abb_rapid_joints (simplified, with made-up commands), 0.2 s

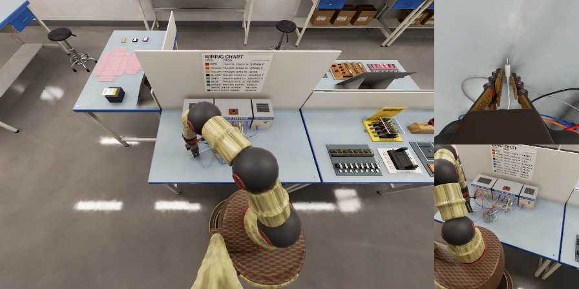R joints -37 44 43 71 0 22 -82, 493 354 30, 0 0 -100, 88 48 0, 21. Torso joints 415. Base. Head 0 63. Camera 42 198 1085, 45 0 -89, 0 -100 0
MoveAbsJ [-37.3,44.0,42.9,70.7,0.3,22.4,-81.6], v10, fine, tool0;
g_MoveTo 20.9;
Set_torso [414.9];
Set_base [0.0,0.0,0.0];
Set_head [-0.1,63.2];

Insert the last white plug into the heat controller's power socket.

MoveAbsJ [-37.3,45.3,43.1,69.8,0.2,21.3,-81.5], v50, fine, tool0;
